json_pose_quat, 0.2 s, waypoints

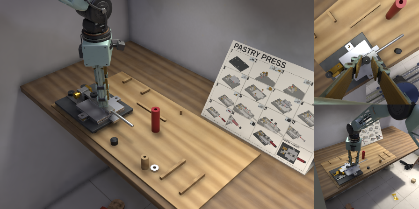R 971 -1 104, 1 0 -100, -69 -72 -1, 33. Base. Camera 382 -864 844, 56 57 -60, 71 -70 0
{"arm": {"position": [0.971, -0.001, 0.104], "rotation": [0.004, -0.928, 0.372, -0.003], "gripper": 0.033}, "base": [0.000, 0.000, 0.000]}

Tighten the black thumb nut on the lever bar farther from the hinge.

{"arm": {"position": [0.972, -0.001, 0.105], "rotation": [0.002, -0.979, 0.205, -0.001]}}
